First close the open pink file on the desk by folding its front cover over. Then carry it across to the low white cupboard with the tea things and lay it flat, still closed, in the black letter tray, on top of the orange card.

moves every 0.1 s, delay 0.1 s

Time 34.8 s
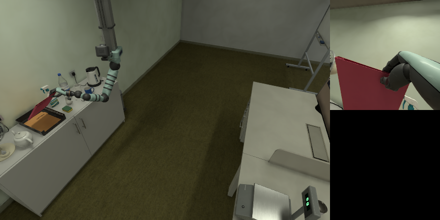C542 R231758585411540478456411514000t515541623i521556626m505554625r489552621l471550609e331802640

R460521491500508502500
R468532500501504503500
R476539506501501503500
R484541509502500503500
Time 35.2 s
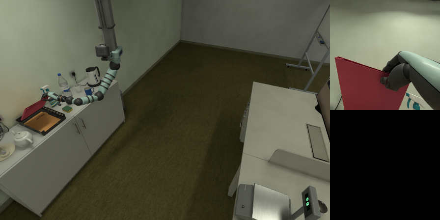C542 R214769583408537487461410518000t515541623i521556626m505554625r489552621l471550609e324796639

R489538506502500504500
R495536502502499503500
R502535499502499501500
R510537496502498495500
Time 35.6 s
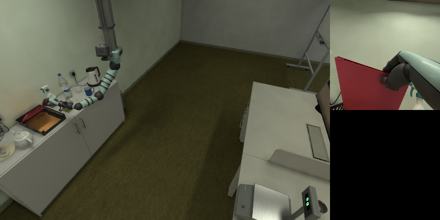C542 R210786585407534488465408515000t515541623i521556626m505554625r489552621l471550609e324799642

R516539492502497491500
R517538492502497489500t504530484m500492496l499499500
R515537493502498489500
R511533494501498491500t505533483r500496499
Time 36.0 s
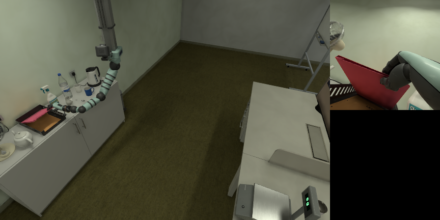C542 R217803582412546486452413511000t514538624i521553625m505554625r489552621l471550609e329803643

R508530495502499493500
R506523497502499495500t505535482i498475486r500497499l500499500
R504515498501499497500
R502509499
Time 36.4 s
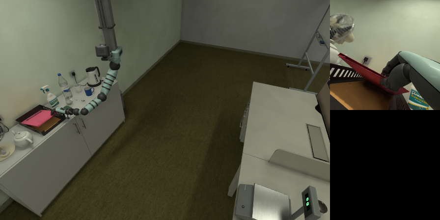C542 R220815580416553485446416508001t514537624i521553625m505554625r489552622l471549609e331804643

hold
R500501499500500497500
hold
hold
